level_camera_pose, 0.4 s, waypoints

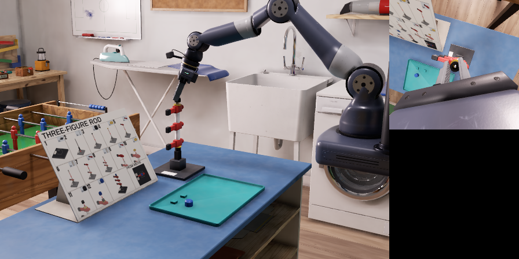R -69 365 1835, -38 93 -1, -4 0 100, 22. Base. Camera 1407, 0 26 97, 100 0 0
R483591709462593499496500600022 B500500500

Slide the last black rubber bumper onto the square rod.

R483592709462593499496500600020
